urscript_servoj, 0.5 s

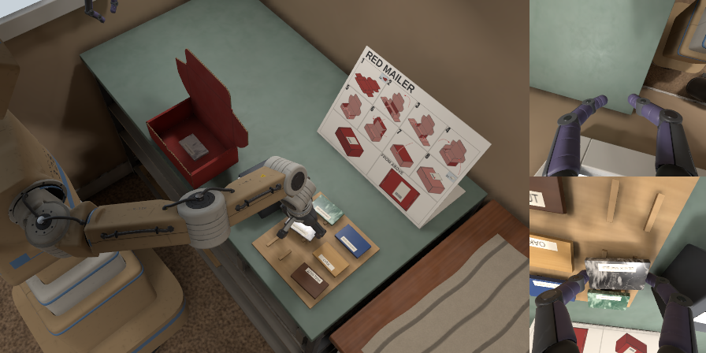R joints 106 44 -123 53 -62 21 5, 528 -491 801, 21 4 -98, -17 99 1, 78, tips 0 -49 146, 0 46 146. L joints 136 25 -134 67 -78 44 140, 493 335 992, 8 -6 -99, -96 -26 -7, 30, tips 0 23 146, 0 -23 147. Torso joints 387. Base. Camera 60 -880 1985, 35 41 -84, 75 -66 0
servoj([1.8511, 0.7632, -2.1506, 0.9262, -1.0857, 0.3746, 0.0853]) # right
rq_move(98) # right
set_thumb([0.000, -0.049, 0.146]) # right
set_index([0.000, 0.046, 0.146]) # right
servoj([2.3743, 0.4310, -2.3401, 1.1772, -1.3546, 0.7603, 2.4381]) # left
rq_move(195) # left
set_thumb([0.000, 0.023, 0.146]) # left
set_index([0.000, -0.023, 0.147]) # left
set_torso([0.387])
set_base([0.000, 0.000, 0.0000])

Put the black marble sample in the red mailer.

servoj([2.0927, 0.8097, -2.0210, 1.4088, -1.2846, 0.2406, 0.4940]) # right
rq_move(127) # right
set_thumb([0.000, -0.010, 0.138]) # right
set_index([0.000, -0.006, 0.129]) # right
servoj([2.3717, 0.4312, -2.3399, 1.1768, -1.3530, 0.7590, 2.4388]) # left
rq_move(196) # left
set_base([0.000, 0.000, 0.0001])
